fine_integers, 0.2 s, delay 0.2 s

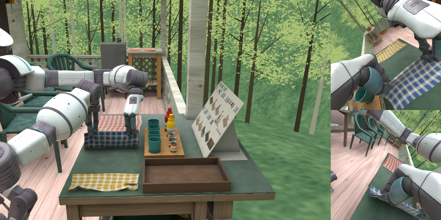R 557 123 96, -2 0 -100, -29 96 1, 0, tips 20 47 154, 30 61 154, 7 60 154. L 726 178 95, -1 0 -100, -27 96 0, 0, tips 21 -47 154, 31 -63 155, 6 -59 154. Base. Camera 1215 -1056 633, -24 92 -31, 97 26 1
55712,12323,9649,4548,-30939,-102,0,1989,4702,15351,3014,6109,15446,672,5980,15431,72648,17838,9487,4352,-31059,-59,0,2147,-4667,15407,3059,-6298,15502,621,-5891,15422,0,0,0

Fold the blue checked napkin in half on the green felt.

56602,9679,7573,4547,-30929,-74,0,2533,7834,14028,2833,4145,14477,686,5018,14873,73573,15227,7496,4368,-31082,-25,0,2522,-7993,14021,2879,-4075,14527,687,-5048,14960,0,2,-1
